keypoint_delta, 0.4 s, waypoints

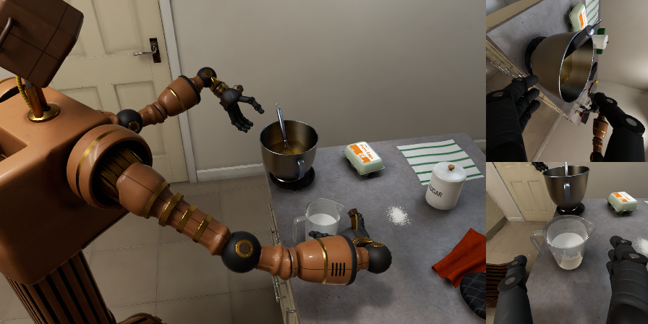R 233 1027 906, -24 47 85, 96 0 28, 126, tips 0 -76 145, 23 74 147, 0 74 147, -23 74 147. L -8 953 1404, 73 56 -40, 49 -83 -27, 88, tips 0 53 145, 23 -53 147, 0 -53 147, -23 -53 147. Camera 1193, -3 64 77, 100 5 0

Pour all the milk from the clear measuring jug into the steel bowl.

R494545520501500500501500500t500500500i500500500m500499499r500500500 L517527490497508503504494499t500497500i500506500m500506500r500506500
